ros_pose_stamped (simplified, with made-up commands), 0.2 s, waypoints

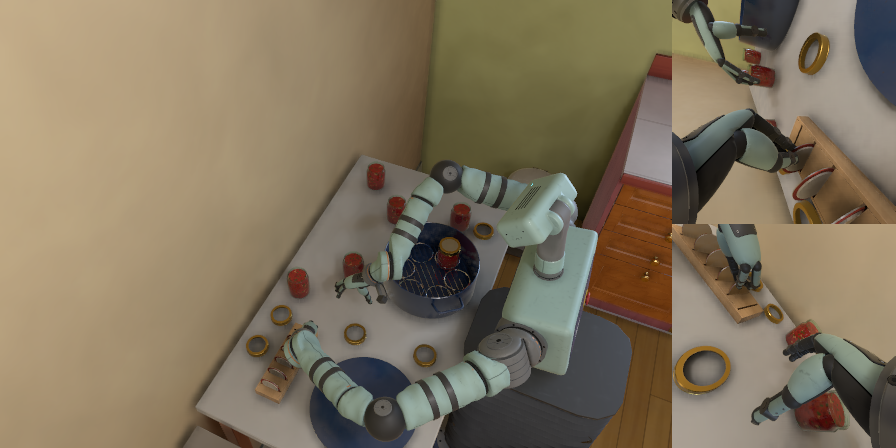R 522 105 925, 0 -1 -100, 99 17 0, 81, tips 13 -7 104, 18 86 105, 3 87 105. L 608 277 900, 48 0 -88, 0 100 0, 0, tips 13 -32 105, 18 -43 106, 3 -44 105. Base. Camera 105 937 2345, 32 -57 -76, -90 -44 -4
right_pose: {position: {x: 0.5216, y: 0.1049, z: 0.9251}, orientation: {x: 0.646, y: 0.764, z: -0.002, w: 0.003}}
right_gripper: {position: 0.0806}
right_thumb: {thumb_x: 0.0127, thumb_y: -0.0068, thumb_z: 0.1043}
right_index: {index_x: 0.0180, index_y: 0.0861, index_z: 0.1049}
right_middle: {middle_x: 0.0031, middle_y: 0.0870, middle_z: 0.1051}
left_pose: {position: {x: 0.6080, y: 0.2774, z: 0.9001}, orientation: {x: 0.000, y: 0.969, z: 0.001, w: 0.248}}
left_gripper: {position: 0.0000}
left_thumb: {thumb_x: 0.0130, thumb_y: -0.0318, thumb_z: 0.1048}
left_index: {index_x: 0.0180, index_y: -0.0432, index_z: 0.1059}
left_middle: {middle_x: 0.0031, middle_y: -0.0443, middle_z: 0.1047}
base: {forward: 0.0000, left: 0.0000, turn_left: 0.000}

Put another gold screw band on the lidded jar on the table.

right_pose: {position: {x: 0.4999, y: 0.1490, z: 0.9034}, orientation: {x: 0.626, y: 0.780, z: -0.003, w: 0.003}}
right_thumb: {thumb_x: 0.0127, thumb_y: -0.0067, thumb_z: 0.1047}
right_index: {index_x: 0.0179, index_y: 0.0864, index_z: 0.1049}
right_middle: {middle_x: 0.0031, middle_y: 0.0866, middle_z: 0.1047}
left_pose: {position: {x: 0.6080, y: 0.2774, z: 0.8999}, orientation: {x: 0.000, y: 0.969, z: 0.001, w: 0.248}}
left_thumb: {thumb_x: 0.0138, thumb_y: -0.0387, thumb_z: 0.1027}
left_index: {index_x: 0.0172, index_y: -0.0365, index_z: 0.1039}
left_middle: {middle_x: 0.0032, middle_y: -0.0431, middle_z: 0.1041}
base: {forward: 0.0000, left: 0.0001, turn_left: 0.000}
